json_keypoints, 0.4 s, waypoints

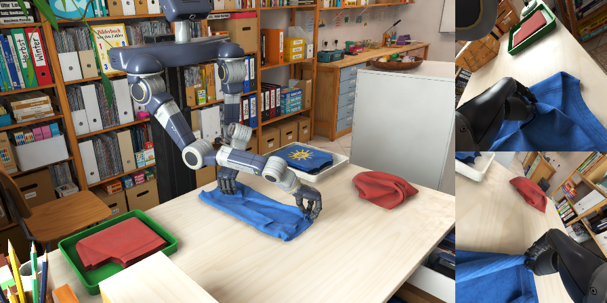R 631 57 35, 5 7 -100, 47 88 8, 0, tips 15 37 125, 22 52 126, 3 51 125, -13 48 122, -28 50 110. L 313 -40 44, -1 4 -100, -24 97 5, 0, tips 16 -43 124, 23 -56 126, 3 -46 124, -12 -47 122, -28 -49 109. Base. Camera 1236 -836 717, -69 61 -38, 68 74 -5
{"right": {"points": [625.4, 49.0, 154.5, 626.5, 48.6, 34.1, 635.8, 66.1, 35.8], "thumb": [15.1, 37.1, 124.7], "index": [22.5, 52.3, 126.3], "middle": [3.4, 51.0, 125.5], "ring": [-12.8, 48.2, 121.6], "little": [-27.6, 49.9, 109.6]}, "left": {"points": [314.8, -45.1, 163.8, 310.8, -30.2, 44.3, 315.6, -49.7, 43.4], "thumb": [16.4, -43.0, 124.5], "index": [23.0, -55.6, 126.1], "middle": [3.1, -46.3, 124.1], "ring": [-12.5, -47.4, 121.8], "little": [-27.9, -49.1, 109.4]}, "base": [0.0, 0.0, 0.000]}

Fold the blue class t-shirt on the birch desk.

{"right": {"points": [628.4, 52.3, 151.8, 621.5, 36.4, 30.7, 642.3, 78.6, 33.2], "thumb": [15.1, 26.7, 124.4], "index": [21.1, 67.9, 126.2], "middle": [4.3, 67.5, 124.9], "ring": [-12.4, 65.2, 121.5], "little": [-27.9, 67.7, 109.3]}, "left": {"points": [314.4, -47.7, 155.8, 310.6, -33.4, 36.3, 315.3, -52.8, 35.5], "thumb": [19.6, -75.0, 107.6], "index": [19.4, -36.8, 117.7], "middle": [4.8, -40.7, 120.5], "ring": [-12.5, -48.1, 121.8], "little": [-27.7, -49.7, 109.4]}, "base": [-0.1, 0.0, 0.000]}
